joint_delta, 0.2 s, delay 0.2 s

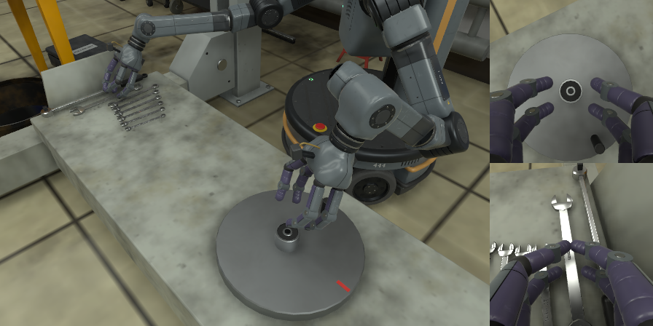R joints 58 -8 -23 34 31 -53 66, 940 13 32, 51 41 -75, 63 -78 0, 0, tips 22 -9 176, 22 8 177, -22 24 176, -22 -24 176. L joints -31 25 65 132 55 -103 83, 315 670 148, 40 11 -91, 26 -96 0, 55, tips 22 37 176, 22 -37 176, -22 -37 176, -22 37 176. Torso joints 83. Camera 397 1176 726, 3 -74 -67, -100 -4 0

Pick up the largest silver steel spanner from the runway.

R496503502505504492493500t500501498i500495498m500496499r500505499 L500500500500500500500501t500500500i500500500m500499501r500500500
